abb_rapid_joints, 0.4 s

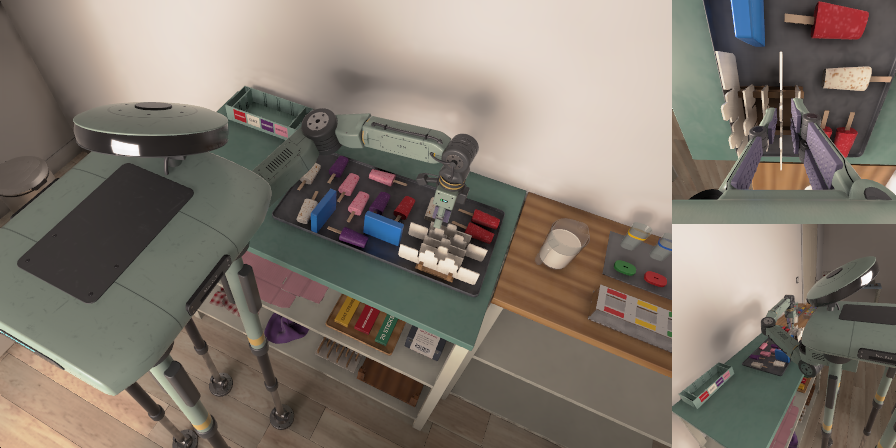R joints 14 108 83 78 -107 -100 -6, 556 -469 119, 0 0 -100, 100 3 0, 18. Torso joints 618. Base. Camera -288 -557 1124, 55 26 -79, 45 -89 2
MoveAbsJ [13.8,108.0,83.1,77.8,-106.6,-100.2,-5.7], vmax, fine, tool0;
g_MoveTo 18.1;
Set_torso [617.5];
Set_base [0.0,0.0,0.0];

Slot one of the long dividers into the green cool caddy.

MoveAbsJ [14.6,105.8,84.2,78.6,-104.7,-98.6,-6.2], vmax, fine, tool0;
g_MoveTo 14.1;
